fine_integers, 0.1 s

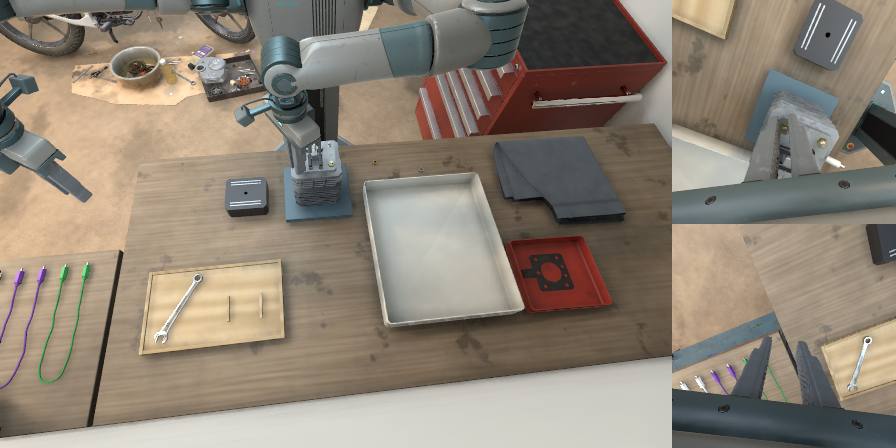R 559 -510 227, 0 0 -100, 52 85 0, 33. L 511 -63 183, 0 0 -100, -86 -51 0, 12. Base. Camera 973 -44 813, -43 7 -90, 12 99 2
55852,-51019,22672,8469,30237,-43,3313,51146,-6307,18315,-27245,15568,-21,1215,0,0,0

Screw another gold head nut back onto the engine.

55897,-51048,22635,8472,30242,-39,3313,50762,-6417,18316,-22098,22286,-11,0,0,-19,0
